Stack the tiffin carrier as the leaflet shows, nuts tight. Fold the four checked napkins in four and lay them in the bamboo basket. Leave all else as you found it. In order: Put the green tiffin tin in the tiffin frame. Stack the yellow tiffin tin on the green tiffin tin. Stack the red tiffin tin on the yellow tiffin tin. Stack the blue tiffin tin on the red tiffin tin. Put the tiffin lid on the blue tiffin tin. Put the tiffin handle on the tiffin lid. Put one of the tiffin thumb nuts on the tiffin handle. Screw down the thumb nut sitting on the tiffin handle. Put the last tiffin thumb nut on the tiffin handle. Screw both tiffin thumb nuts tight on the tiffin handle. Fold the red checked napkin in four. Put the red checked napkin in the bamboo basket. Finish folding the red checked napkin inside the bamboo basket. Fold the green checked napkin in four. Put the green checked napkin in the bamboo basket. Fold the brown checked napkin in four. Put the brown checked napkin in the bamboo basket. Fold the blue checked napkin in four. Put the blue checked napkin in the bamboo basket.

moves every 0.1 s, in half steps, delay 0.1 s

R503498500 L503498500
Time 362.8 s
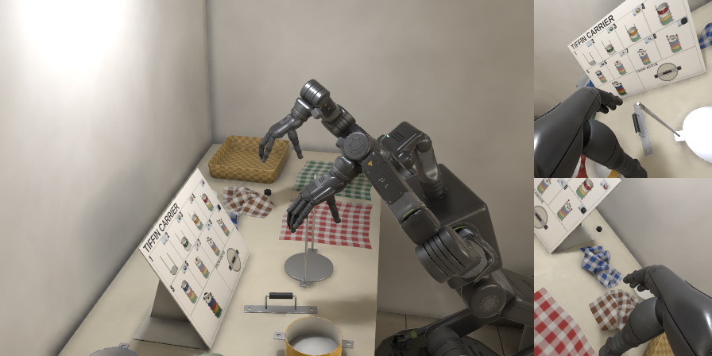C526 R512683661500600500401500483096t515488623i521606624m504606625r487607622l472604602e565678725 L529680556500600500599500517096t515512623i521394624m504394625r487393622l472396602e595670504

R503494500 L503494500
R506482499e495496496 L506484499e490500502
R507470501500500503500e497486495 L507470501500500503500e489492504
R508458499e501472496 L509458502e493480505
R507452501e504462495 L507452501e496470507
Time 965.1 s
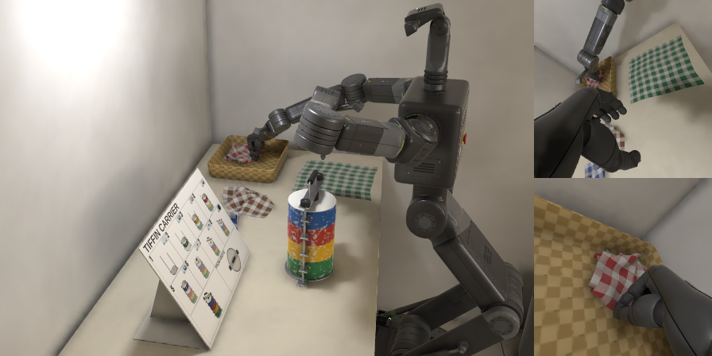C526 R489732769493600507431491572000t515542626i516553626m506544574r490541566l479539560e583659757 L542675654500600500509500400060t515490624i521416625m504416625r488415621l473413609e530618553

Rt503525489i505474488l501500497
Rt503526489m500500497r500500497
R502500501t503521492i504480491
R502494501500500500500t502503497i501498498m500500501r500500501l500500501
R502488501t502484500i499517501m500500503l500500502
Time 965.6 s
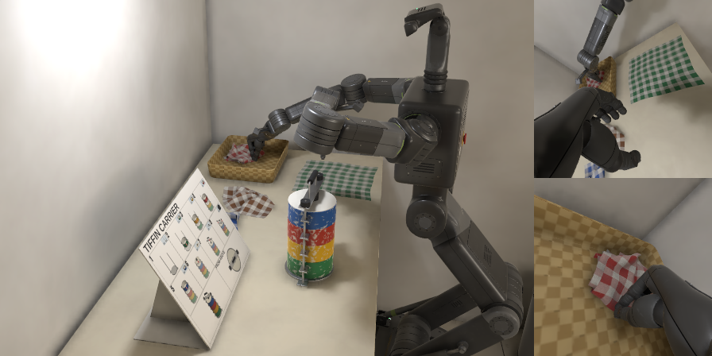C526 R489732769494600507431491572000t514542625i517551625m506544571r491540562l479539557e583659757 L542675654500600500509500400060t515490624i521416625m504416625r488415621l473413609e530618553

R502482501498500499500t501478499i498524500m500500504r500500502
R500478500497500497500t500478500r500500502l500500502
R499478502
R496480505497500497500r500500502
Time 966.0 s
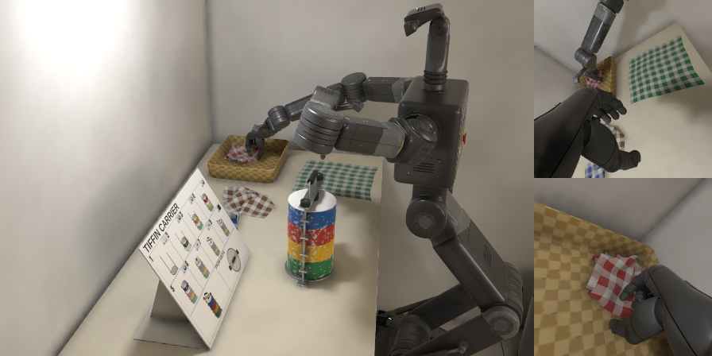C526 R489729770495600505431493572024t515520625i515574626m506544574r491540565l479539559e583657758 L542675654500600500509500400060t515490624i521416625m504416625r488415621l473413609e530618553

R495482509
R492484509497500497500
R490484512497500497500
R487488513497500497500
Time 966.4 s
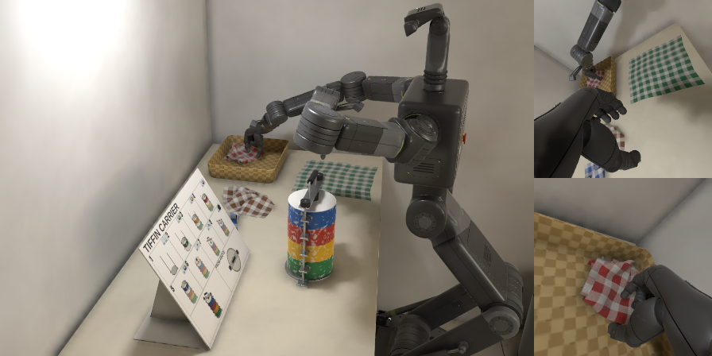C526 R487726771497600503431495572026t515518625i515575626m506544575r491540566l479539559e582656757 L542675654500600500509500400060t515490624i521416625m504416625r488415621l473413609e530618553

R487488515497500497500
R490494512
R491498511498500499500
R494506508
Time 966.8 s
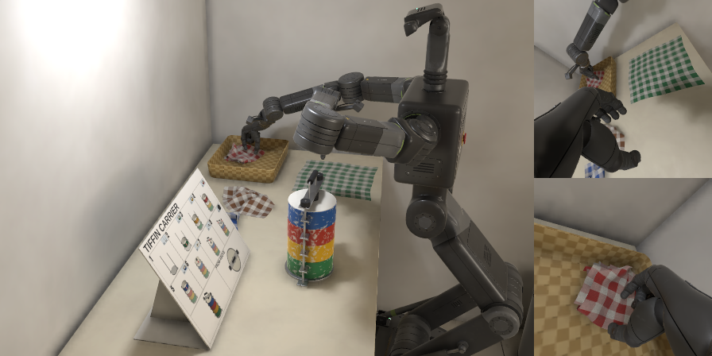C526 R484725774498600501431498572026t515518625i515575626m506544575r491540566l479539559e579657754 L542675654500600500509500400060t515490624i521416625m504416625r488415621l473413609e530618553

R495512506
R497518503
R500518503
R500514500
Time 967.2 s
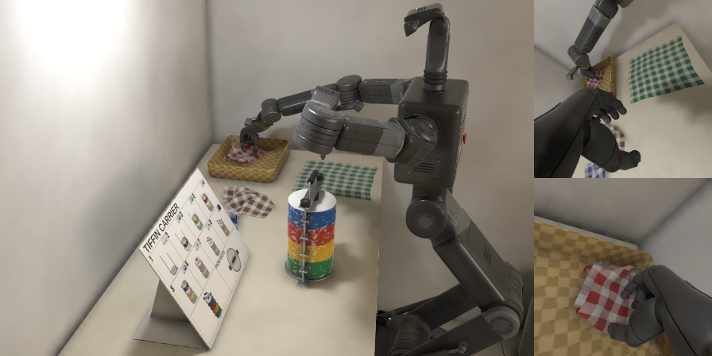C526 R483729775499600501431498572026t515518625i515575626m506544575r491540566l479539559e578659752 L542675654500600500509500400060t515490624i521416625m504416625r488415621l473413609e530618553

R500510500
R501506498
R503504500
R503504500
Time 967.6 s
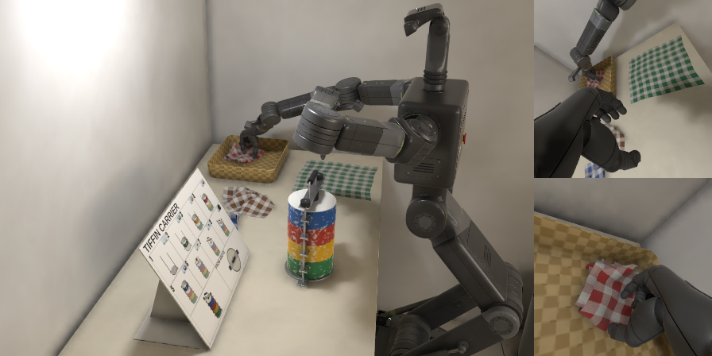C526 R483731775498600501431498572026t515518625i515575626m506544575r491540566l479539559e577660751 L542675654500600500509500400060t515490624i521416625m504416625r488415621l473413609e530618553

R502504501
R501506498
R503506500
R503506500e495498496
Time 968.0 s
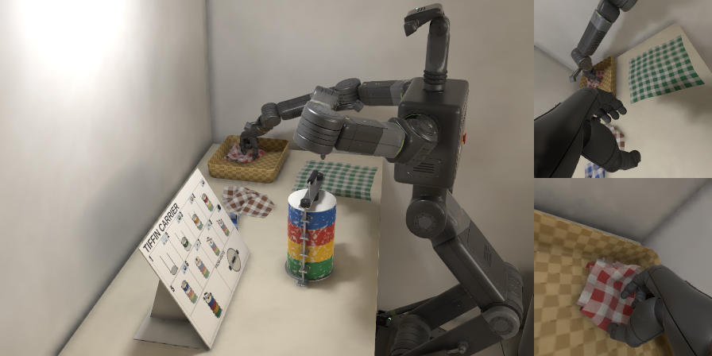C526 R483732775498600501431498572026t515518625i515575626m506544575r491540566l479539559e577661751 L542675654500600500509500400060t515490624i521416625m504416625r488415621l473413609e530618553

R503504500
hold
hold
Rt500505500i500497500
Rt500507500i500491500
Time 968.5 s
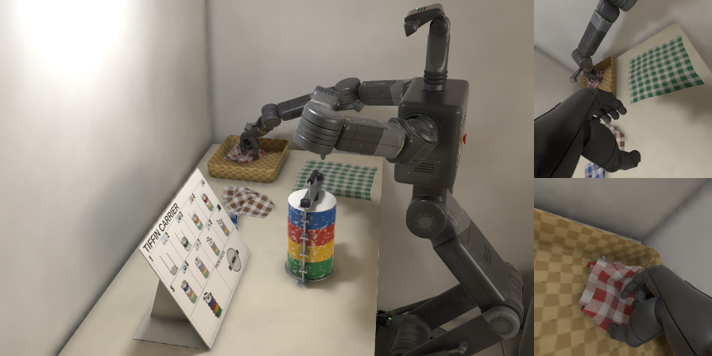C526 R483732775498600501431498572026t515518625i515575626m506544575r491540566l479539559e577661750 L542675654500600500509500400060t515490624i521416625m504416625r488415621l473413609e530618553

Ri500489500
Rt500506500i500494500
Rt500505500i500495500
Rt500505500
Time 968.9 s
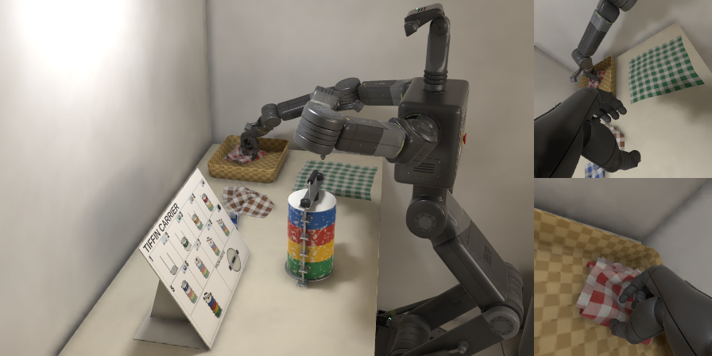C526 R483732775498600501431498572014t515525625i515566626m506544574r491540566l479539559e577661750 L542675654500600500509500400060t515490624i521416625m504416625r488415621l473413609e530618553

Rt501503499i501495499
Rt501508498i501490498m500500498r499500498l500500499
Rt501509498i501489497m500500497r500500497l500500497
Rt501508498i501491497m500500497l501500497
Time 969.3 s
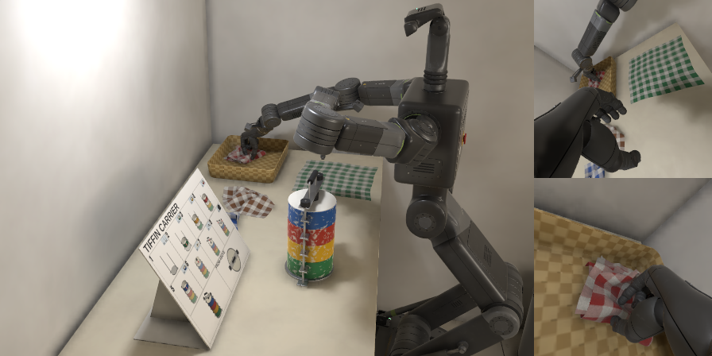C526 R483733775498600501431498572005t515531623i516558624m506544573r490540565l479539558e577661750 L542675654500600500509500400060t515490624i521416625m504416625r488415621l473413609e530618553

Ri501496499m500500497r500500497
Rt500502500i500499500m500500497r500500497l501501498
Rt500500501i500500501m500500497l500500498
Rm500500497r500501498l500501498
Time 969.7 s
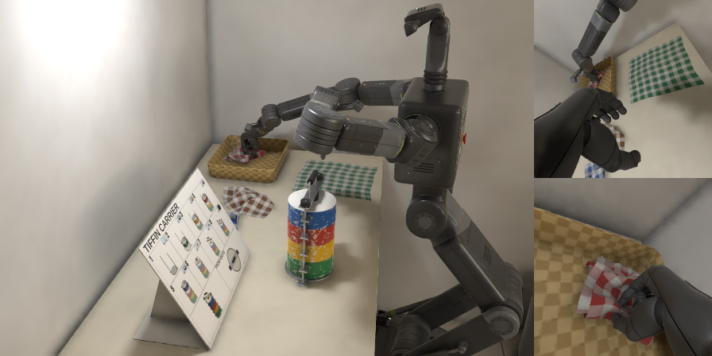C526 R483733775498600501431498572003t515533623i516557624m506544569r490540561l479540555e577661750 L542675654500600500509500400060t515490624i521416625m504416625r488415621l473413609e530618553

Rt500505499i500495499m500500499
Rt501513496i502487495m500500499
Rt502520493i504481492m500500498r499501498l500501499
Rm500500497r499501497l500501498
hold
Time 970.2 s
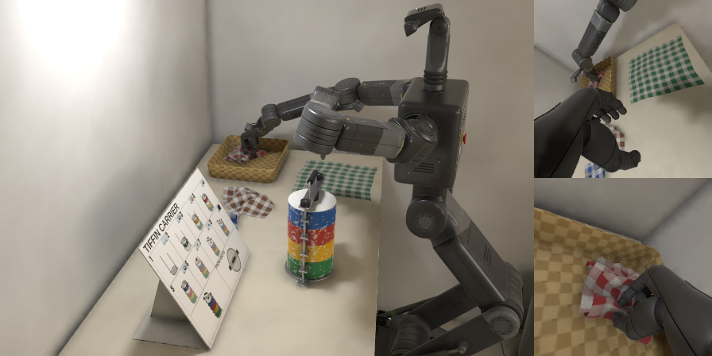C526 R483733775498600501431498572000t515537623i521553624m506544567r490541560l479541554e577661750 L542675654500600500509500400060t515490624i521416625m504416625r488415621l473413609e530618553

Rm500500497r500501498l500500498
Ri495488495m500501498r500501498
Rt503514495m500501498l500500499
Ri496487494
